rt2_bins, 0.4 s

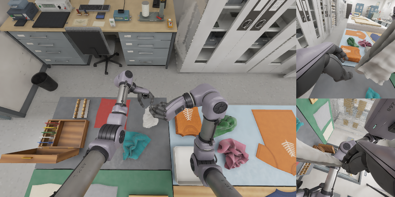R 391 -29 1291, 40 84 -37, -89 44 5, 0, tips 14 43 122, 21 54 125, 5 52 124, -12 43 56, -28 40 51. L 497 -4 1071, -63 -22 -74, -33 94 0, 41, tips 15 -19 125, 23 -75 125, 5 -76 125, -11 -40 66, -27 -38 59. Base. Camera 220 -2 1772, 41 -1 -91, -3 -100 0

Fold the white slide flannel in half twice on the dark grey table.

0 128 128 128 128 128 128 255 128 128 128 128 128 128 128 128 128 128 128 128 128 128 128 128 128 128 128 128 128 145 128 128 128 128 128 128 128 128 128 128 128 128 128 128 128 128 128 128
